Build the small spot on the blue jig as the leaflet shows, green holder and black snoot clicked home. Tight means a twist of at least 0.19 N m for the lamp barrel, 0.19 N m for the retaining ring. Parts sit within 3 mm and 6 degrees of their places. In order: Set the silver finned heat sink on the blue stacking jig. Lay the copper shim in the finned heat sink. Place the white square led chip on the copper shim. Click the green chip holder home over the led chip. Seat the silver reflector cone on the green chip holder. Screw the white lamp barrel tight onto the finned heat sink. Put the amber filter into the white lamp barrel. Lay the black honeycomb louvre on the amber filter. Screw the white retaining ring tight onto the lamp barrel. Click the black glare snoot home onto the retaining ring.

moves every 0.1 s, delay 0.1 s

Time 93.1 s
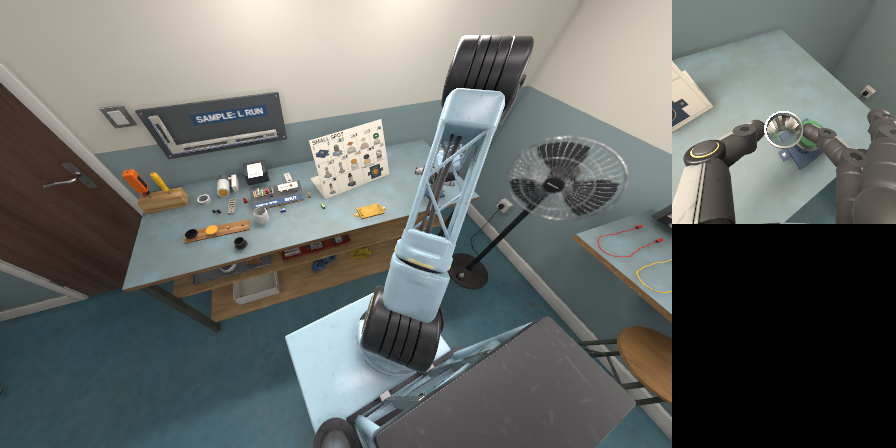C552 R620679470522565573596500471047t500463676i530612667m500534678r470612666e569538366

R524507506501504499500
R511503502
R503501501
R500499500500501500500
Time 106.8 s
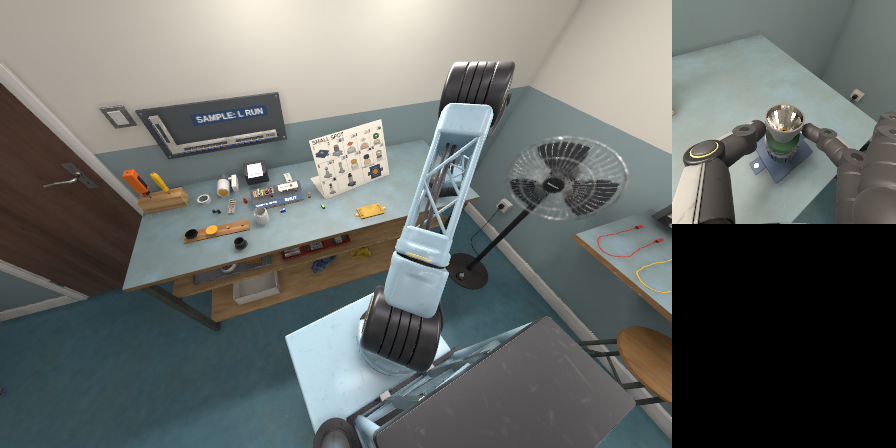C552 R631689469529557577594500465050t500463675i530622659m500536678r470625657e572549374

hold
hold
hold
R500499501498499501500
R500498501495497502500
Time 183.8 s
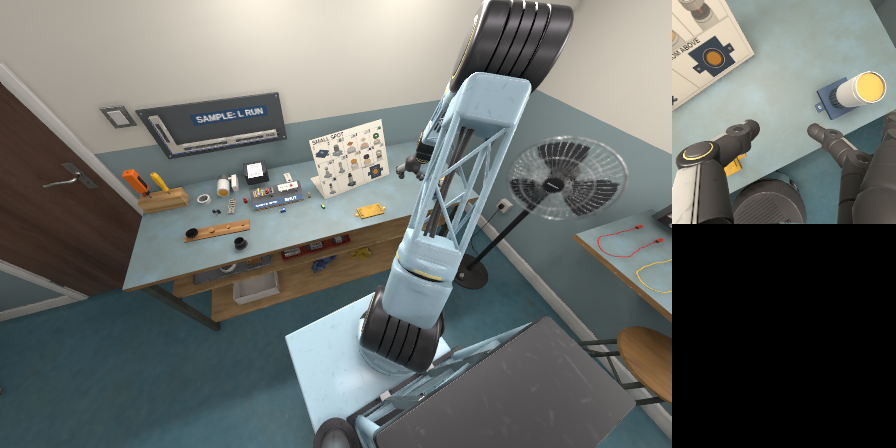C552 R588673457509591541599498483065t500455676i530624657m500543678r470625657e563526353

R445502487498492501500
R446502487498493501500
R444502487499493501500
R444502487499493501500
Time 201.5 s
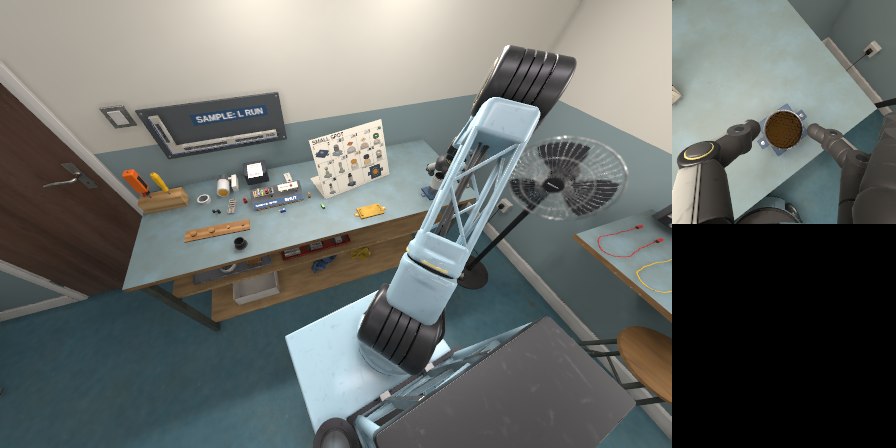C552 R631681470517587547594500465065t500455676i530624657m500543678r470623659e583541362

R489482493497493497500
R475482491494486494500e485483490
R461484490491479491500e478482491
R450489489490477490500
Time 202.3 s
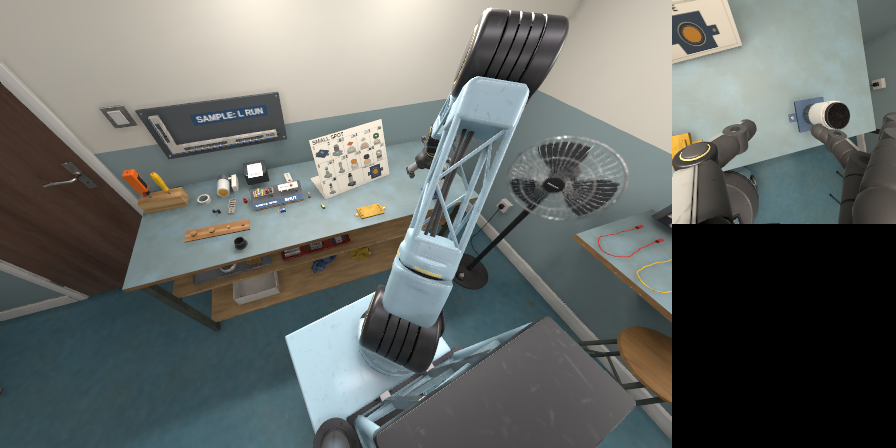C552 R601671462514591538597481511075t500450676i530624657m500548678r470623659e566529356

R442501489495487496500
R444501489495489497500
R443500490495489497500e471492496
R443501489496489497500e473493496
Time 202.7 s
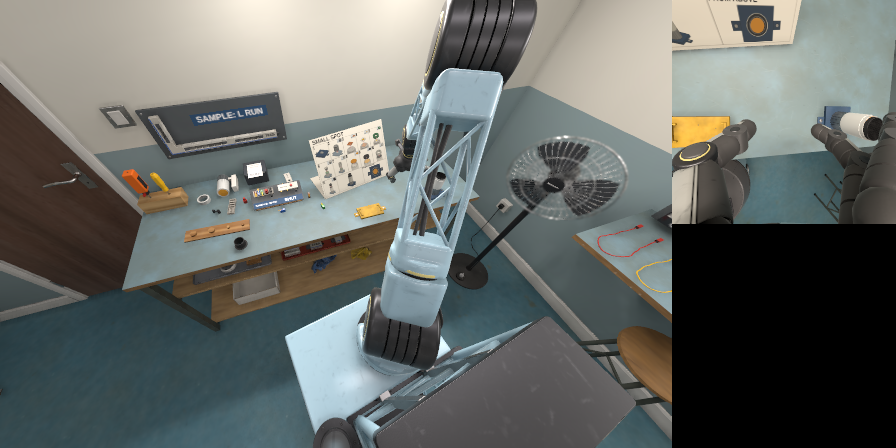C552 R577671457513593534593477530075t500450676i530624657m500548678r470623659e552524355

R443501489496490497500
R443501489496490498500
R442502489496490498500
R444502489497491498500
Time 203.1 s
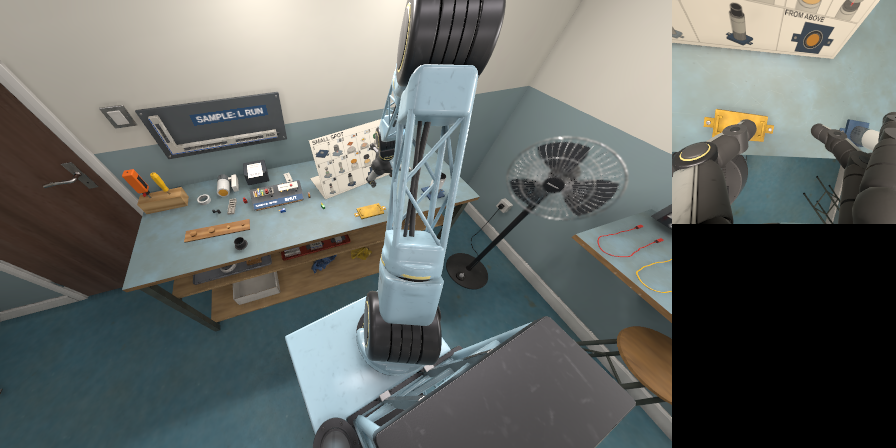C552 R553672452511594531586475545075t500450676i530624657m500548678r470623659e539521353

R443502489497491498500
R443502489496491498500
R443502489496491498500e477500497
R443503490497491498500e479500498
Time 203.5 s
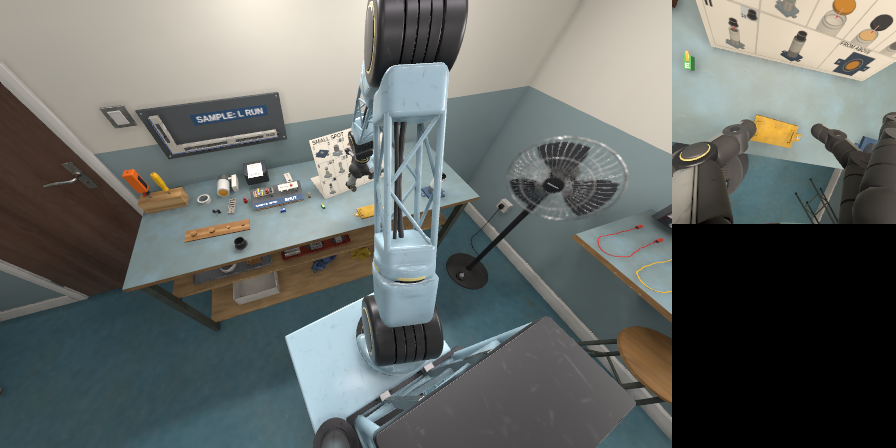C552 R529673447511595528578474557075t500450676i530624657m500548678r470623659e526520351

R443503489497491499500e478501498
R443502489497491499500e477502498
R445503489497491499500e478503498
R462502493498494499500e485502499
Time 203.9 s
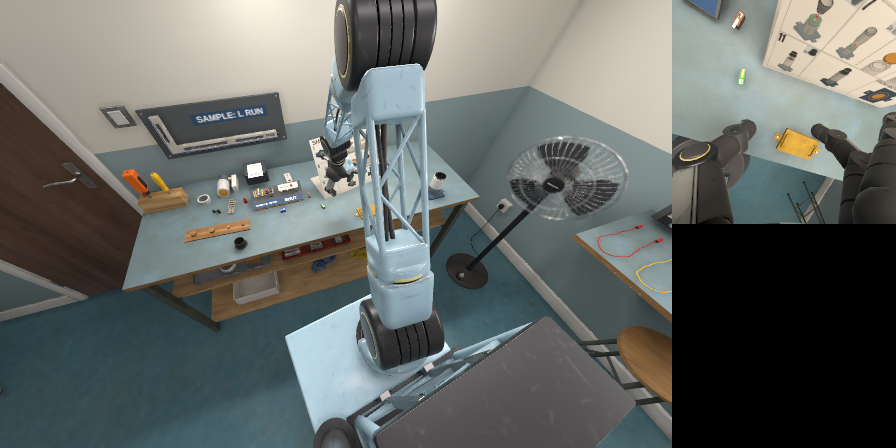C552 R505674443510596526569475568075t500450676i530624657m500548678r470623659e517521350

R485501497
hold
hold
R476502495499496500500
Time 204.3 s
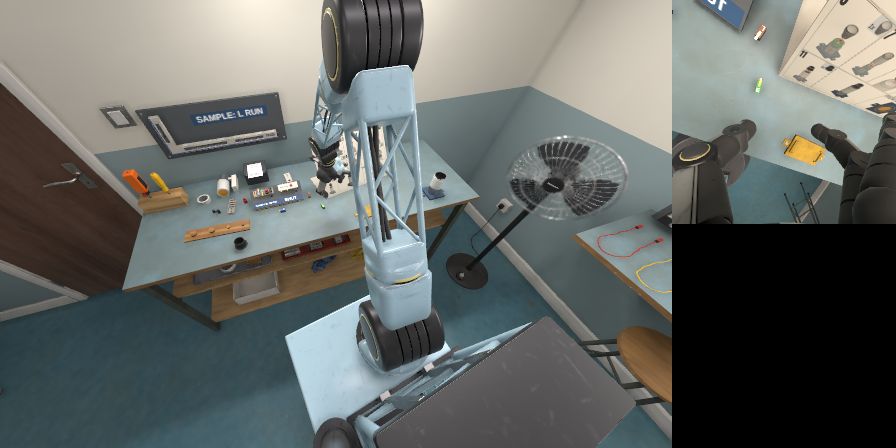C552 R498674441509596525566475571075t500450676i530624657m500548678r470623659e512521349

R453503491498493499500
R441503488497491498500
R442503489497491498500
R444503489498491499500
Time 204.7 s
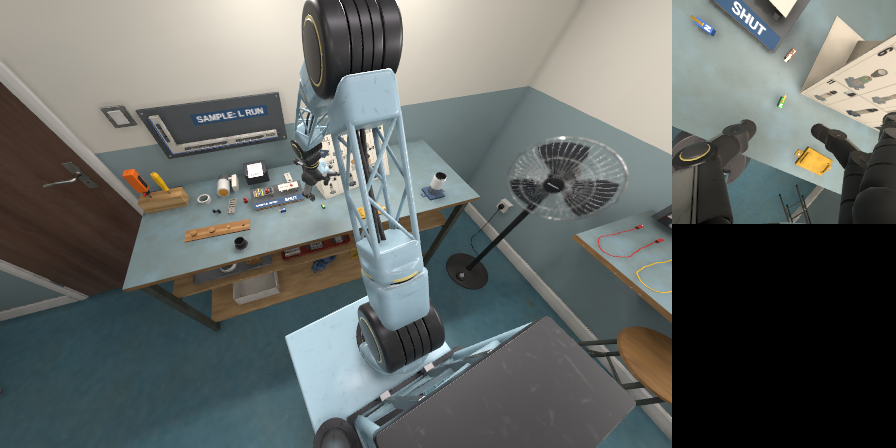C552 R480675437509597522558477578075t500450676i530624657m500548678r470623659e506523349

R443504489498491499500e481509504
R443504488497491499500e482510505
R444504489497491499500
R443504489497490499500
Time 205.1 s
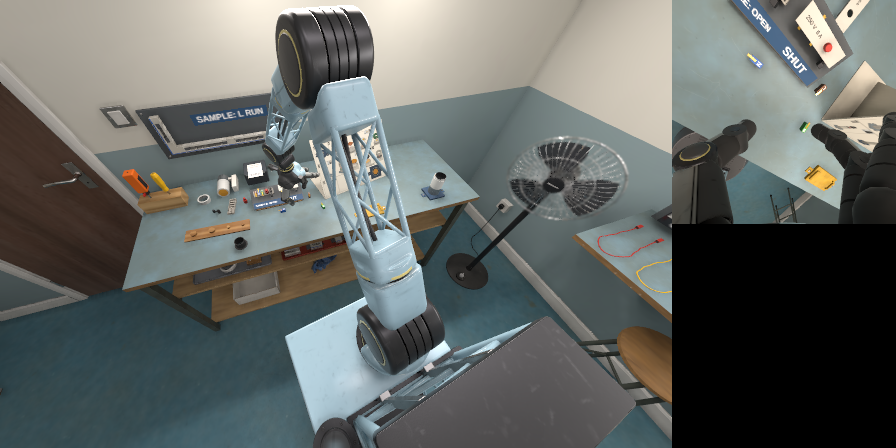C552 R455677433508598520547479586075t500450676i530624657m500548678r470623659e497527351

R442504489498490500500
R444505489498490500500
R444505489497490500500
R443506489497490499500e478519509
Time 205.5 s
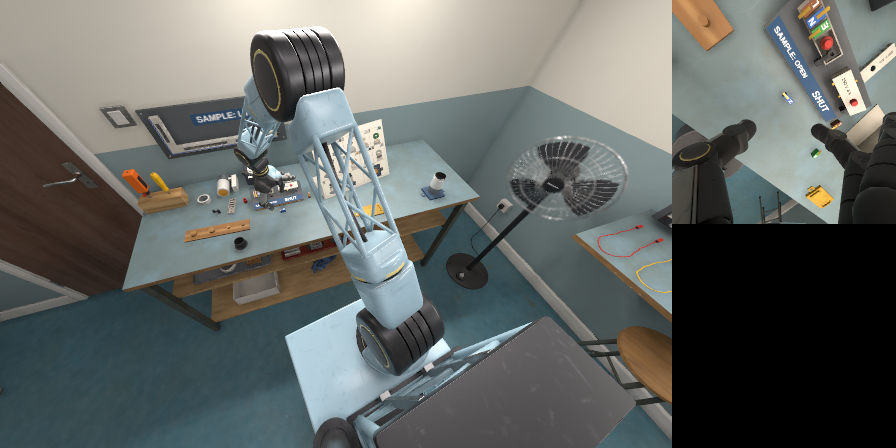C552 R431679428507598517534481592075t500450676i530624657m500548678r470623659e486532352

R444506489497490499500
R444506489497489500500
R444506489497489500500
R444507489498488500500
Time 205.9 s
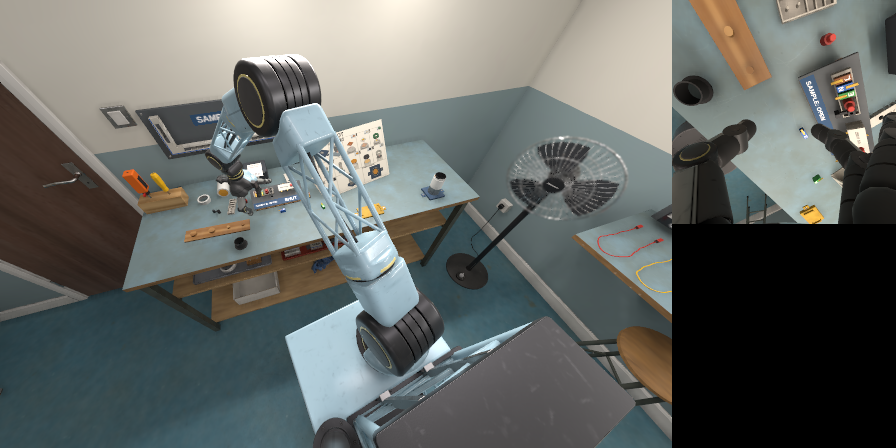C552 R407682423506599514519486597075t500450676i530624657m500548678r470623659e476541356

R444508489497487500500
R445508489497486500500
R445510490497486500500e476534509
R445512489497484500500
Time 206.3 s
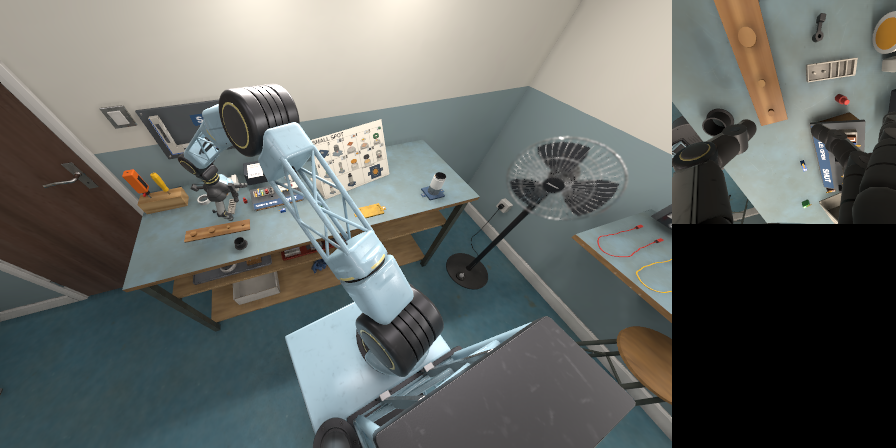C552 R383685418504599510499490600075t500450676i530624657m500548678r470623659e465553358

R446514490496481501500
R447517490495477501500
R453521491494475501500
R465520494495477502500
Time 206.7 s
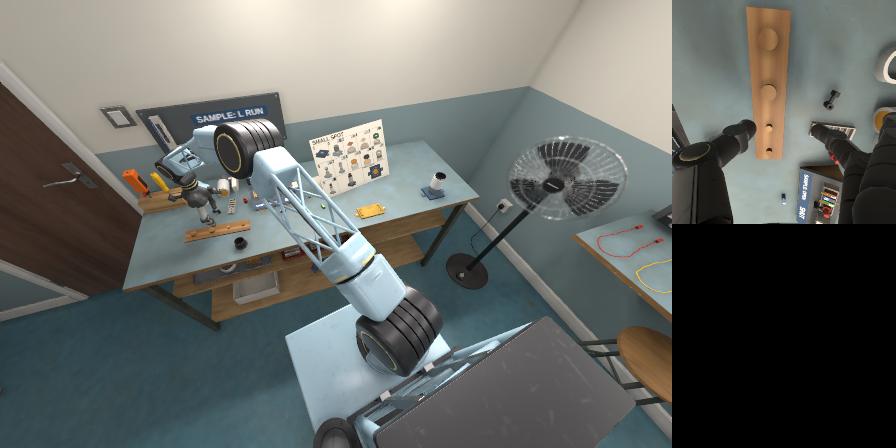C552 R361692414503600504470497595075t500450676i530624657m500548678r470623659e454571362

R479515497497483502500
R491506499499491502500
hold
hold
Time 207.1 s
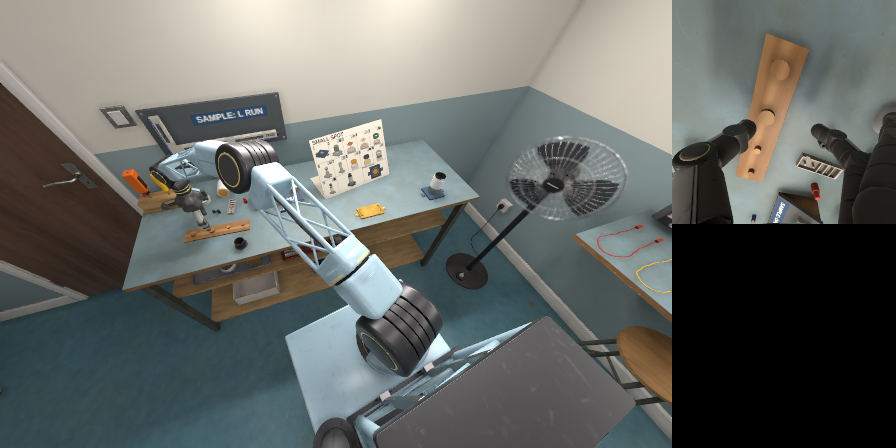C552 R352697412500600500450500587075t500450676i530624657m500548678r470623659e448585364

hold
R500500499500500500500 B503500499
B514500499
B528500499
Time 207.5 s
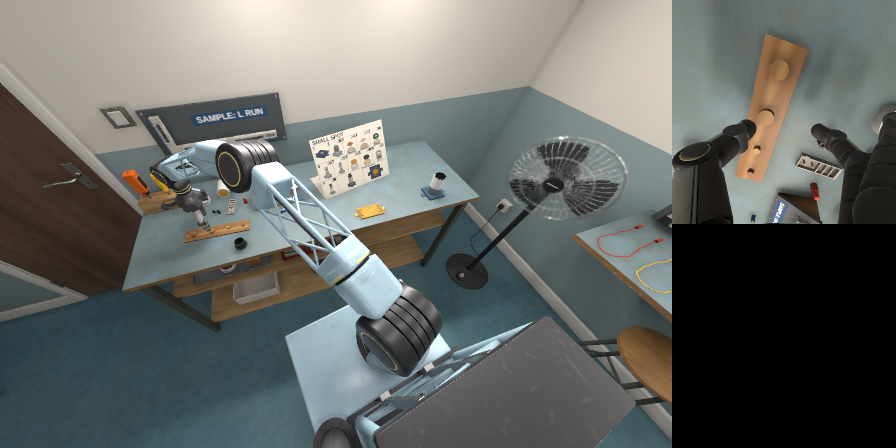C552 R352697412500600500450500587075t500450676i530624657m500548678r470623659e448584364

B542500500
B552500500
B559500500
B561500499
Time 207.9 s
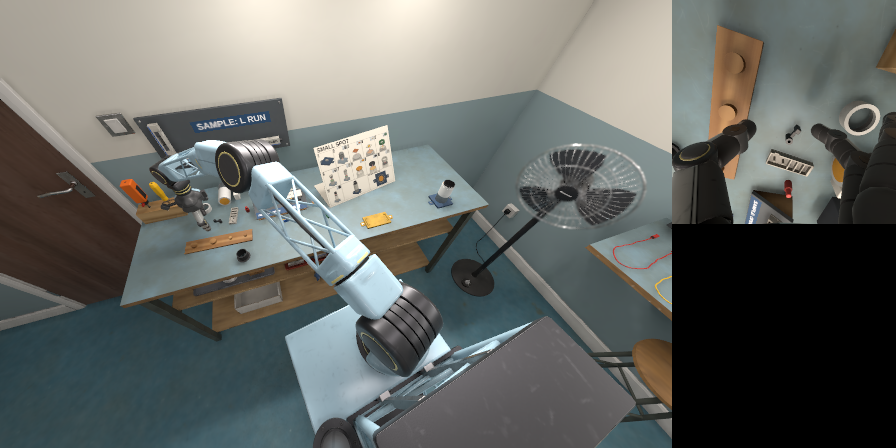C552 R352697412500600500451500587075t500450676i530624657m500548678r470623659e450584361

B560500499
B555500499
B546500499
B533500499
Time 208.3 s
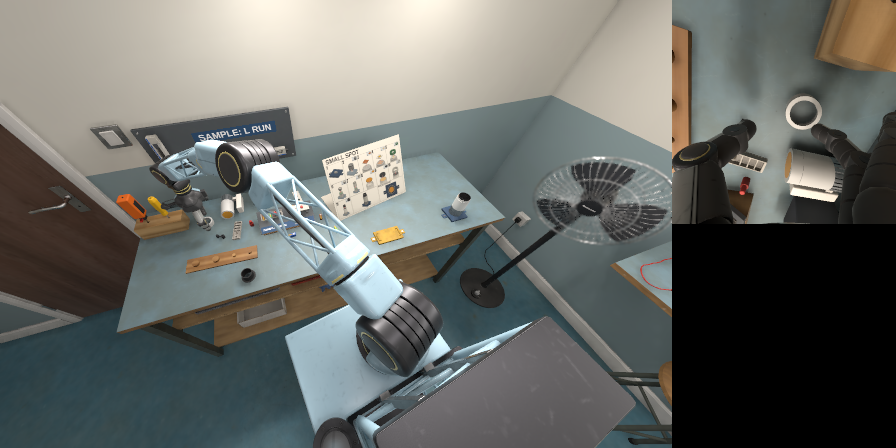C552 R353697412500600500451500587075t500450676i530624657m500548678r470623659e449584361

B518500500
hold
hold
hold
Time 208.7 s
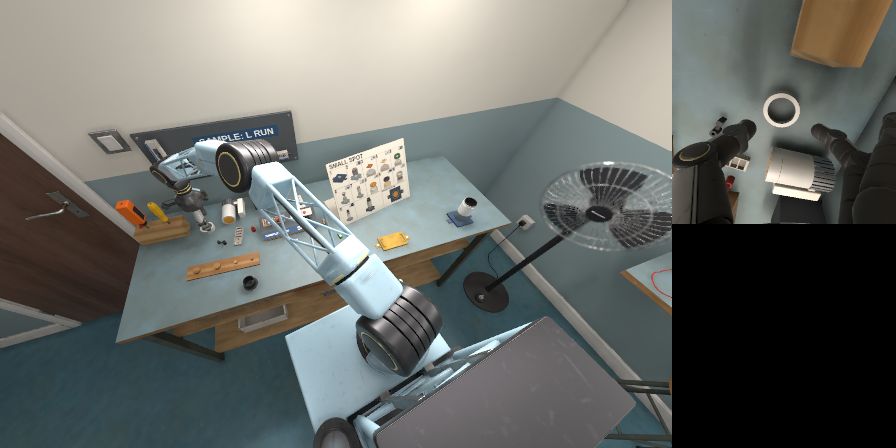C552 R352697412500600500451500587075t500450676i530624657m500548678r470623659e448585364

hold
hold
hold
hold
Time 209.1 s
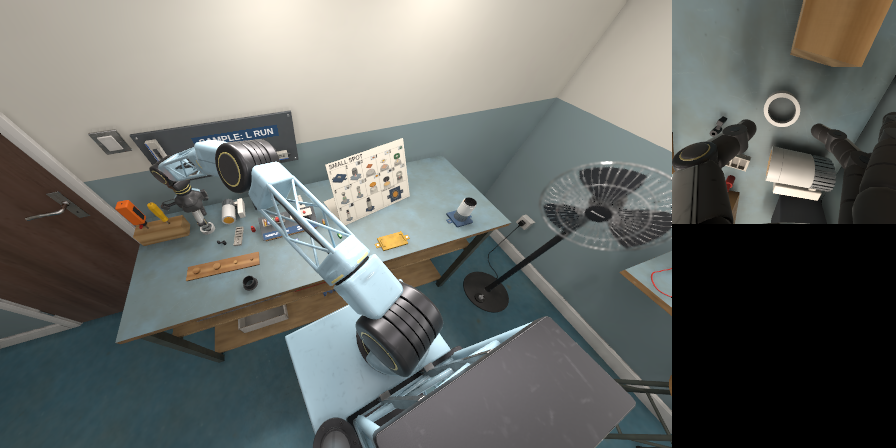C552 R352697412500600500451500587075t500450676i530624657m500548678r470623659e448584364

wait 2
R498503498
R497508496
R495515494
R495519494500499500500
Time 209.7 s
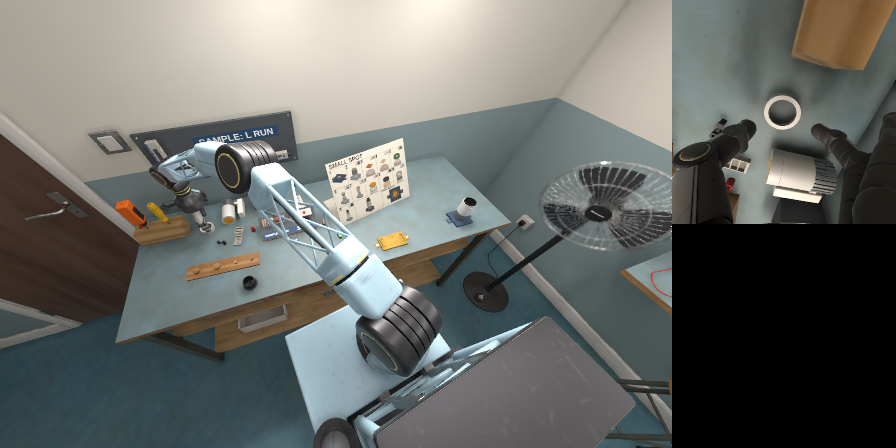C552 R352698411500600500451500587075t500450676i530624657m500548678r470623659e447585363

R497520496
R499516498
R500511500
R500506500
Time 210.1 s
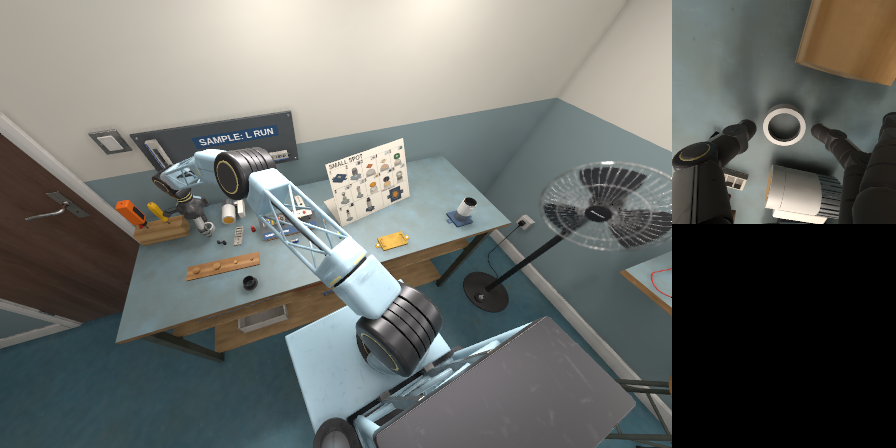C552 R350706410500600500450500586075t500450676i530624657m500548678r470623659e445590363

hold
hold
hold
R500500500t500504500m500496500r500502498
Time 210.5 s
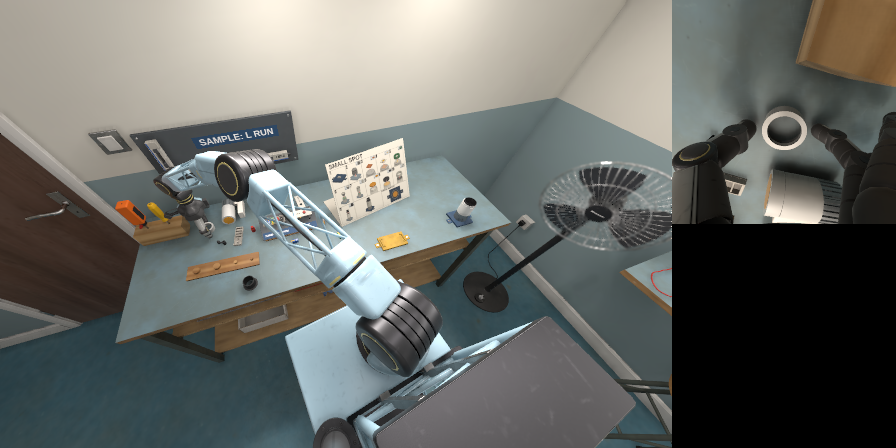C552 R350708410500600500450500586075t500450676i530624657m500548678r470623659e445591363

Rt500507500m500493500
Rt500510500m500490500
Rt500511500m500489500
Rt500503500m500498500
Rt500503500i500498501m500495499r500502498
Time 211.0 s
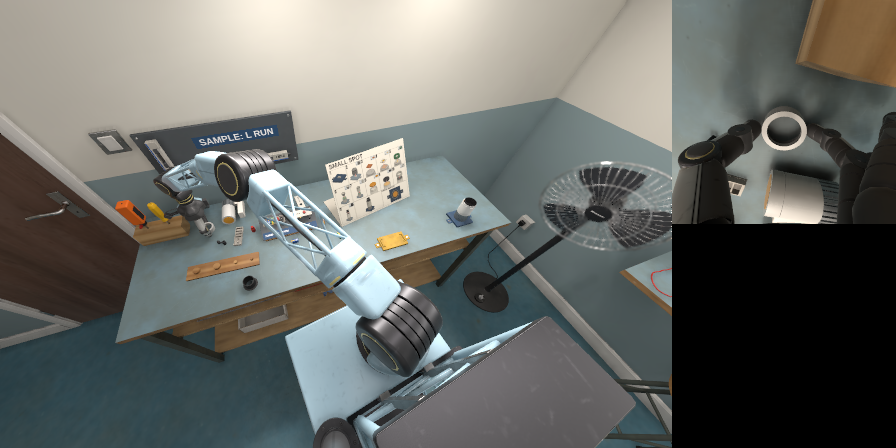C552 R350708410500600500450500586057t500458676i530624657m500539678r470622660e445591363

Rt500505499i500495505m500490498r500498501
Rt500507498i500493506m500487497r500494505
Ri500492506r500493506
Rt500509498i500492506m500487497r500494504
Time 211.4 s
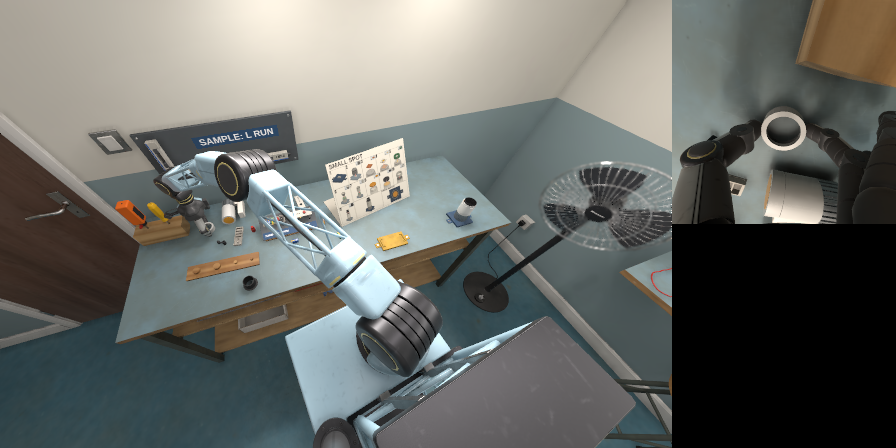C552 R350708410500600500450500586054t500459676i530620661m500537678r470616664e445591363

Ri500492506r500495503
Ri500492505r500495503
Ri500492505r500493504
R500498500t500507499i500492505m500490498r500492505
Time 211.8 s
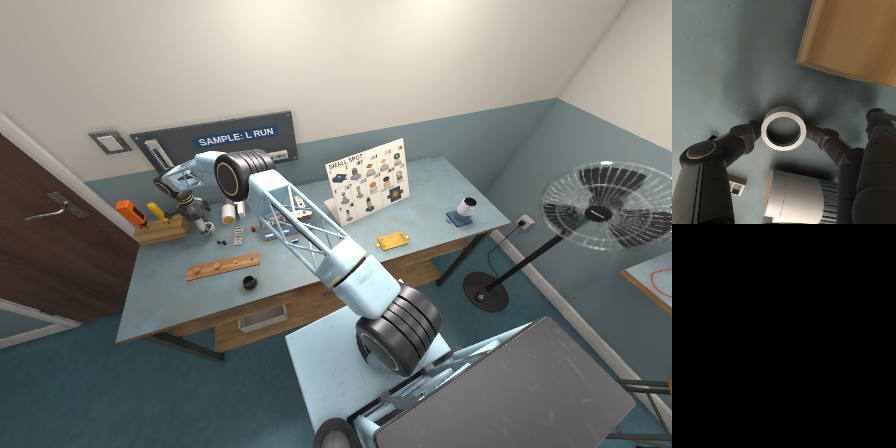C552 R350708410500600500450500586054t500460676i530610669m500537678r470609669e445591363

R500495500t500506499i500492505m500491498r500493504
R502486500500499500500t500505500i500495503m500493499
R504475500500497500500i500499500r500499500
R510463501500493500500i500502498m500494499r500501499
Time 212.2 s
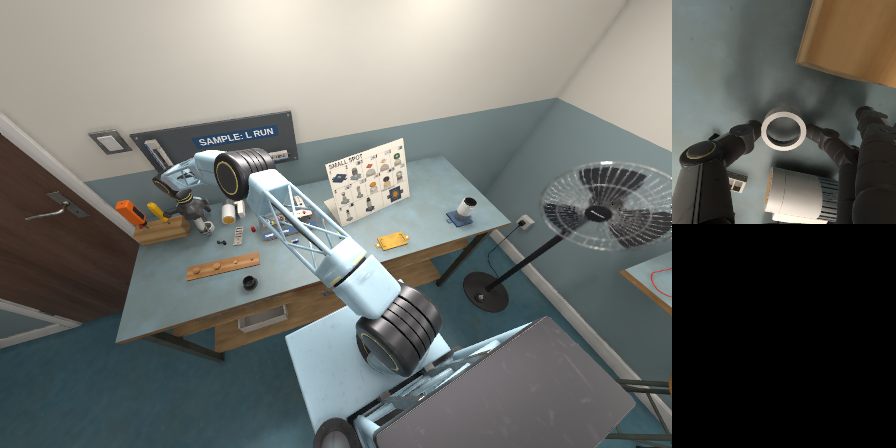C552 R350705409500600500449500586055t500459676i530601674m500537678r470601674e446589363

R516453501500488500500t500504499i500503498r500503498
R525449501500485500500i500504497m500494499r500504497
R533451502499484500500i500504497r500504497e535456506
R541458503499484499500i500504498m500495499r500504498e539458508
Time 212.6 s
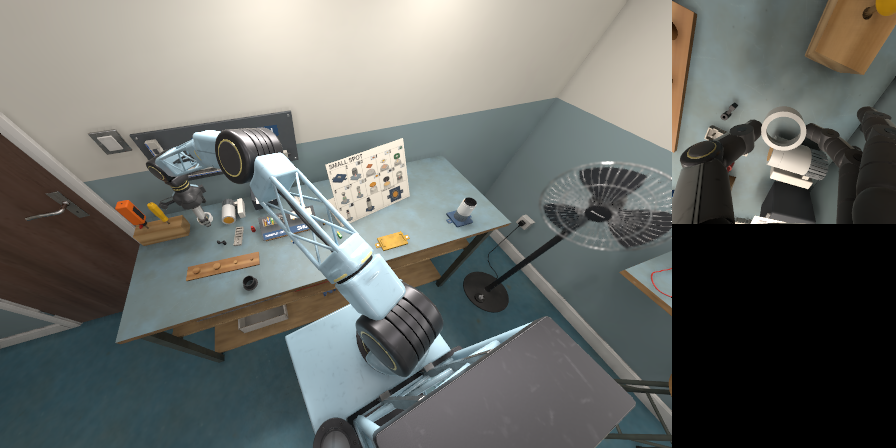C552 R357687410500600501437499577055t500459676i530603672m500538678r470603672e454574363

R546465503499485499500i500504498r500504498e541459506
R550470503499486499500e543460503
R553474503499488499500e544463502
R554477504499489499500i500502499r500502499e544466500
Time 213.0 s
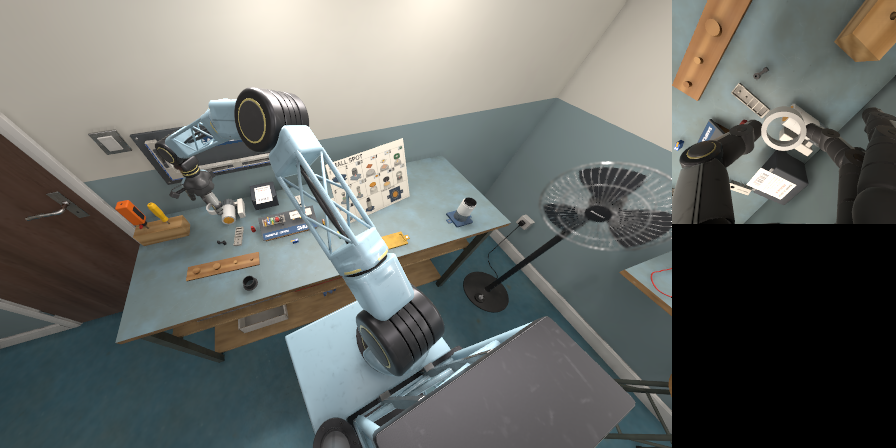C552 R375672411500600500421499561055t500459676i530607670m500538678r470608670e471555365

R555480504499489499500e544469498
R556482503499489499500e544471497
R557484504499490499500e543473495
R557485504500491499500e542475493
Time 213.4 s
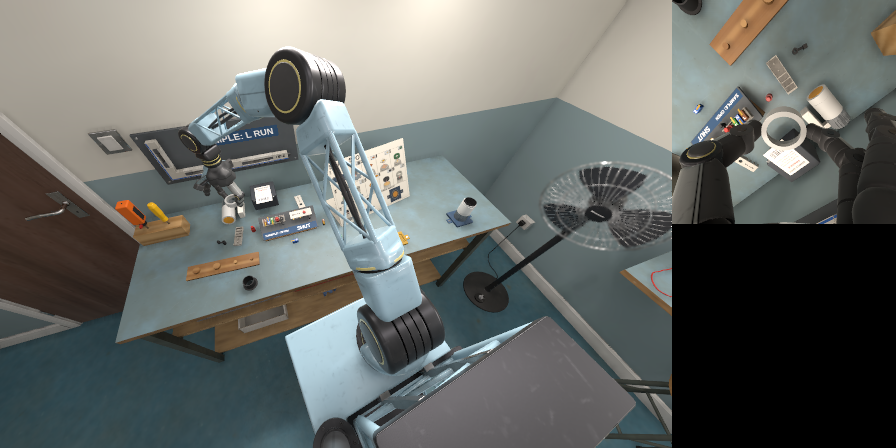C552 R398663412500600500412500547055t500459676i530610669m500538678r470610668e490541364

R557487504500491499500
R557487504499491499500
R557488504499492500500
R558489504499492499500
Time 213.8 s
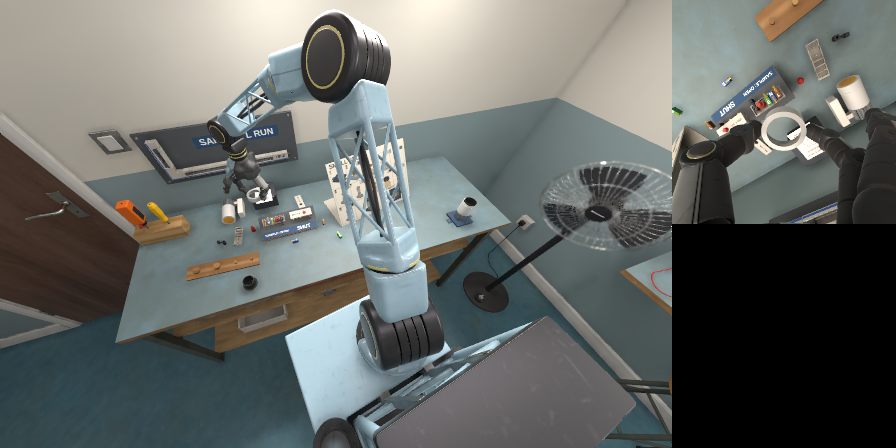C552 R422657414500600501406500534055t500459676i530610668m500538678r470610668e508530360

R558490503499492499500
R557491503499492499500
R558492504499493499500e536486485
R558492504500493499500e535487485
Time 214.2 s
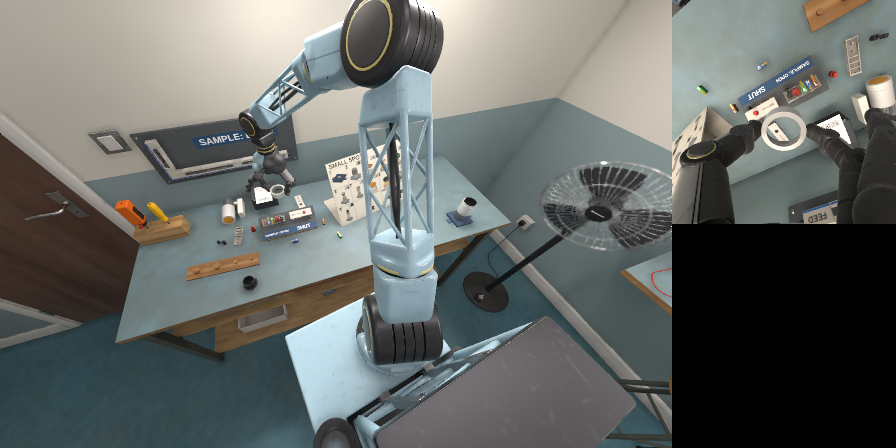C552 R446653415500600500403500523055t500459676i530610669m500538678r470610668e523522353

R558492504500492499500
R558493503499492500500
R558494503499493500500
R558494504500493499500
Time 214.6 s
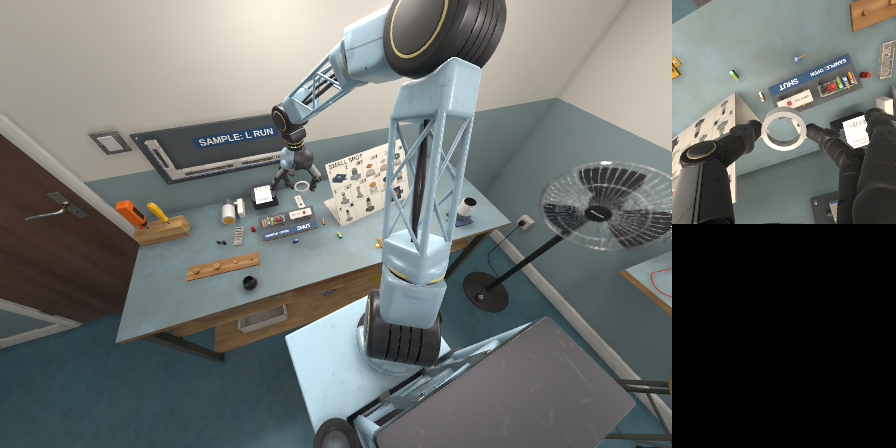C552 R471649417500600500401500511055t500459676i530610669m500538678r470610668e538517346

R558494504500493499500
R558495503499493499500
R558496504499493499500
R545497503500494499500e519497488
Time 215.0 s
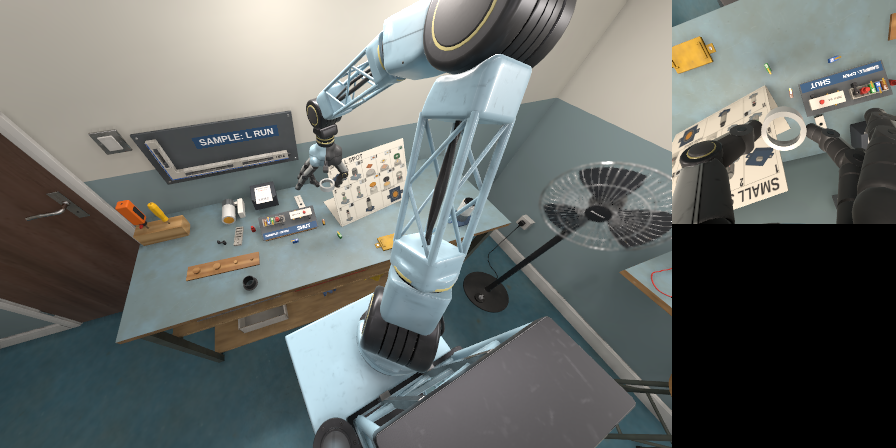C552 R496647418500600500400500501055t500459676i530610669m500538678r470610668e548513338

R522498501e511499494
Re502500499
hold
R499500500
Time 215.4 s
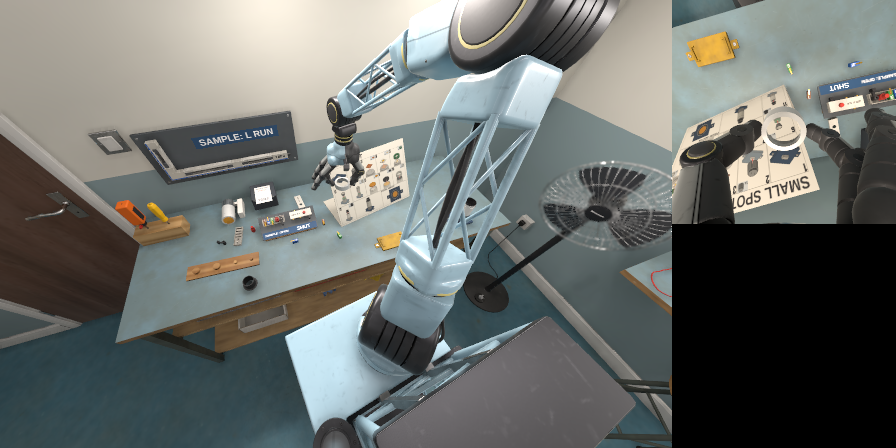C552 R507646419500600500400500495055t500459676i530609669m500538678r470610669e553512334

hold
R504500500500499500500
R523499502500497500500
R546498503500494500500
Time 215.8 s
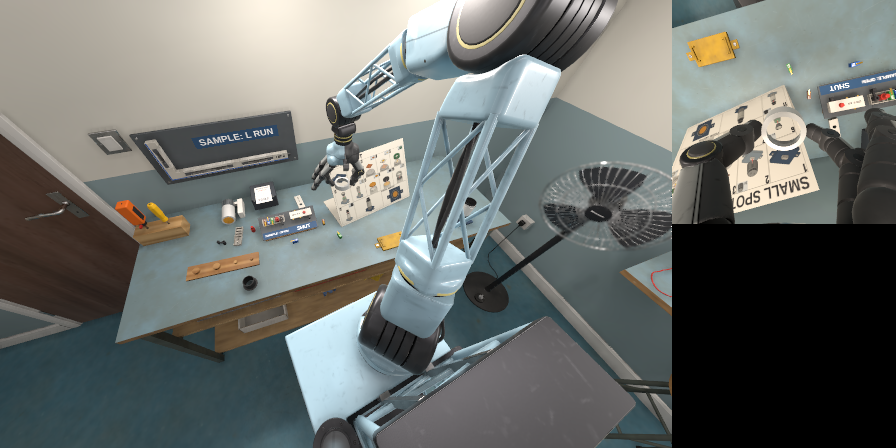C552 R508646419500600500400500495055t500459676i530609669m500538678r470610669e553512334

R559497503500493500500
R559497503500493500500
R557498503499492500500
R558499503499492499500
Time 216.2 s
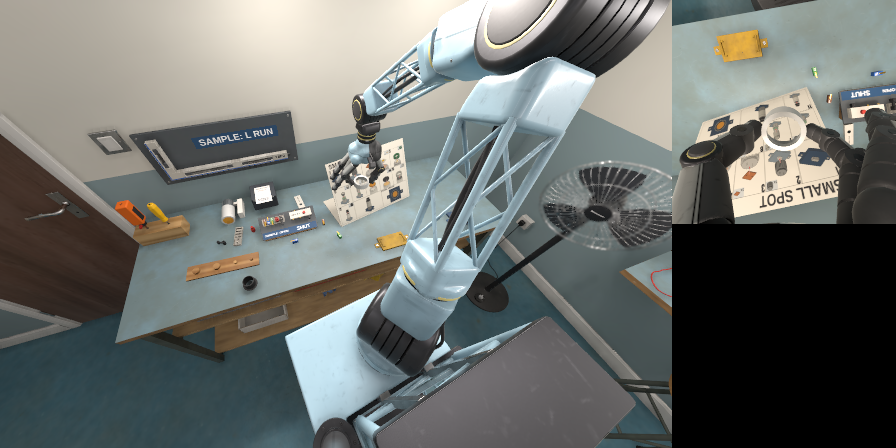C552 R529645420500600500401500485055t500459676i530610669m500538678r470610669e560511329

R560500503500492499500e524504493
R559500503500492499500
R558500503500493500500
R558501504500492499500
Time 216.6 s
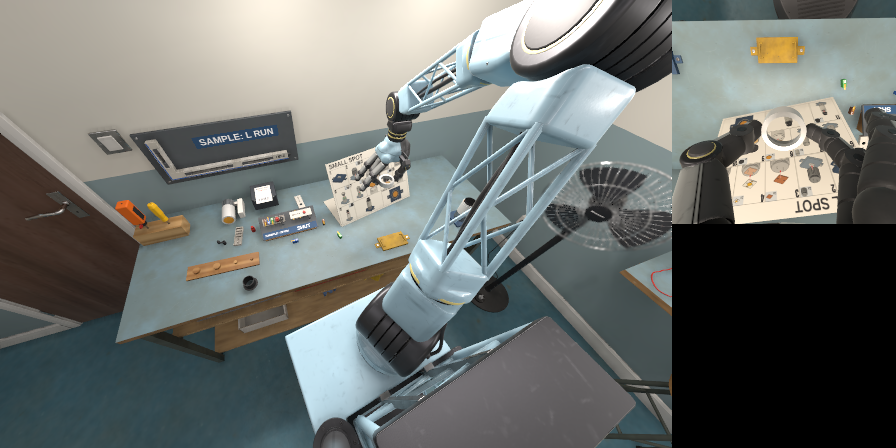C552 R554645422500600500404500473055t500459676i530609669m500538678r470610669e571513326

R558502503500492499500
R558503503500492499500
R558503503500491500500e530512497
R558504503500491499500e531514497
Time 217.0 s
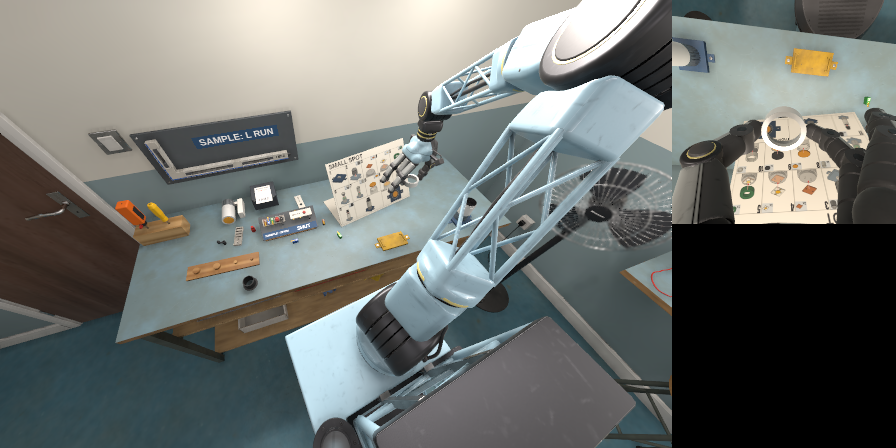C552 R579646423500600500408500462055t500459676i530609669m500538678r470610669e581516325

R558505503500491499500
R558506503500490499500
R557507504500490500500
R557509503500489500500
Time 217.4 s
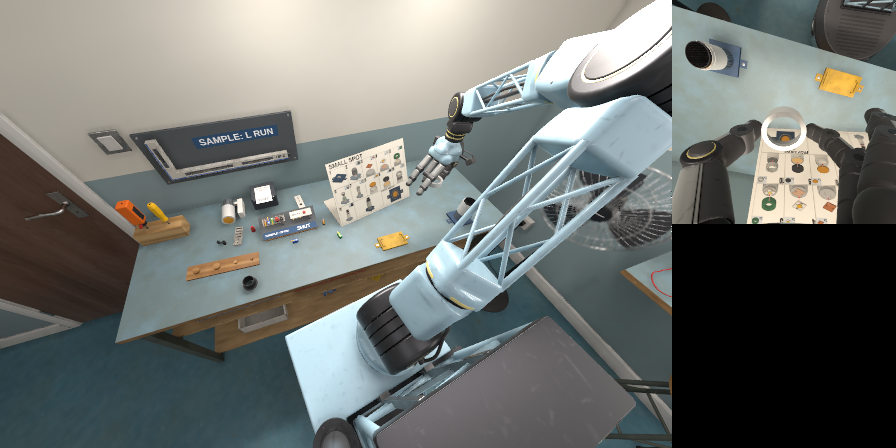C552 R603648425500600500414500449055t500459676i530610669m500538678r470610669e594523324

R557512503501488499500
R556515503501487499500
R553520503500485499500
R551526503500483499500e534531503
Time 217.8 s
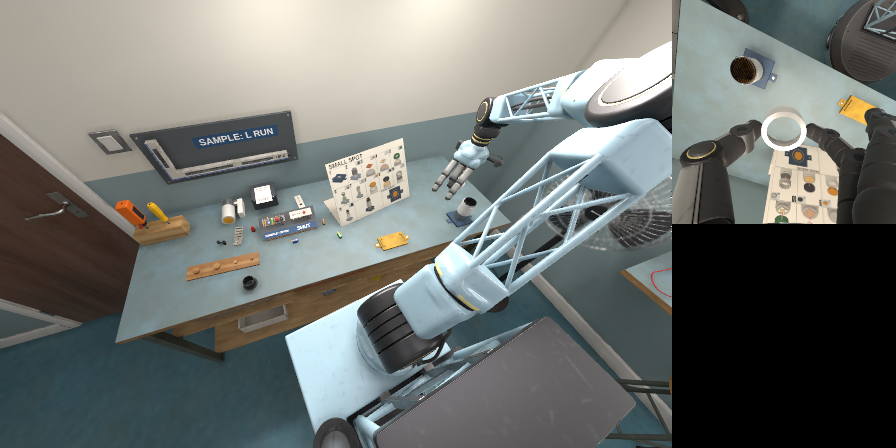C552 R627653426499600500425500434055t500459676i530610669m500538678r470610669e608532325

R544534503500482499500e534534504
R536538502501482499500
R524534502501485499500
R512525501500490499500
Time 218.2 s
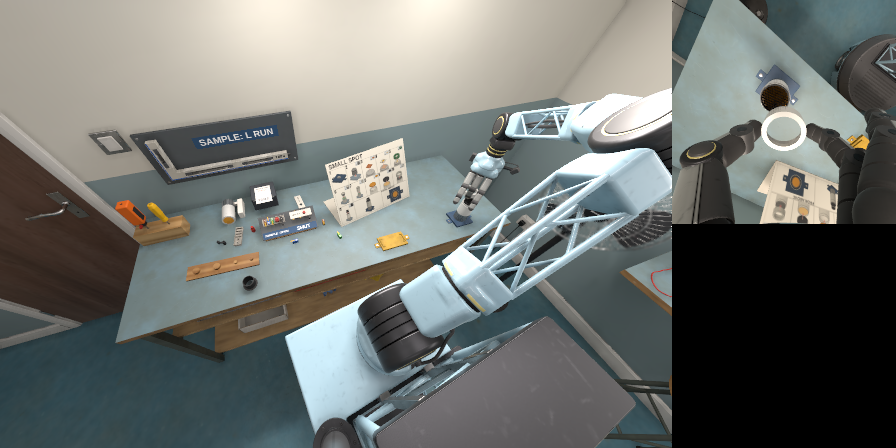C552 R646666427499600500444499417055t500459676i530609669m500538678r470610669e622547326

R503513501500495499500
R500504501
hold
hold
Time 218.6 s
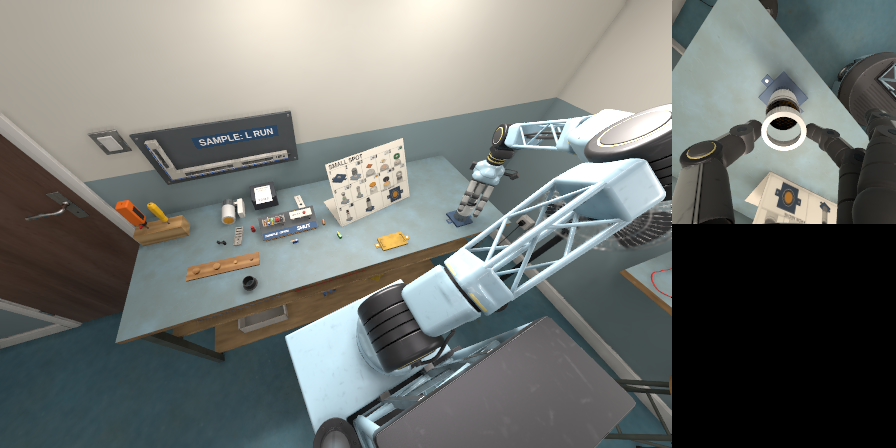C552 R650673428500600500452500412055t500459676i530609669m500538678r470610669e625552328

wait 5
R499499500
hold
R499500500
hold
hold
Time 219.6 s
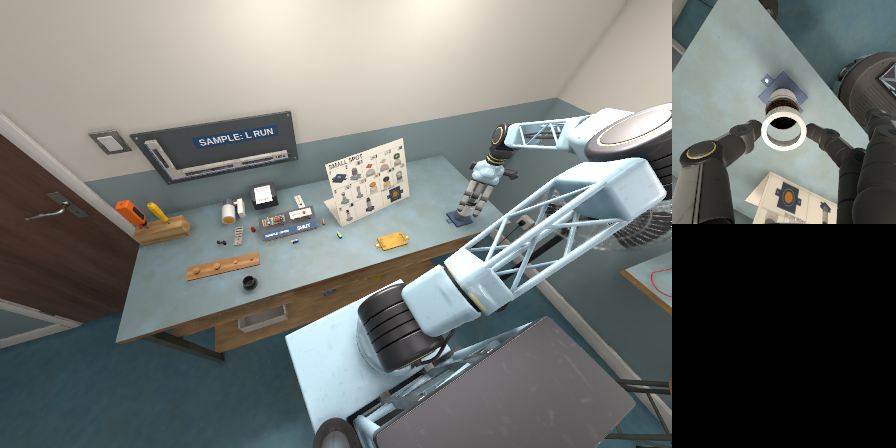C552 R650673428500600500452500412055t500459676i530609669m500538678r470610669e625551328

R504506499t500505499m500493499
R507512498t500506499i500496502m500490499r500496502
R507511498i500493504r500494504
R503506499t500507499i500492505m500490498r500492504
